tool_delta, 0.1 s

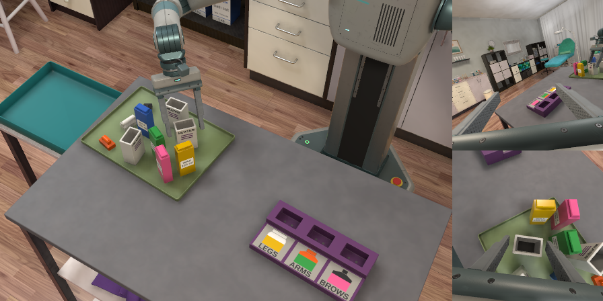R -125 1157 999, 12 90 -42, -96 0 -29, 83. L 562 994 659, -95 7 -30, -29 12 95, 128. Base. Camera 1243, -1 78 62, 100 1 0

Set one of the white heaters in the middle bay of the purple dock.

R500500501500500500469 L500500500 B500500500
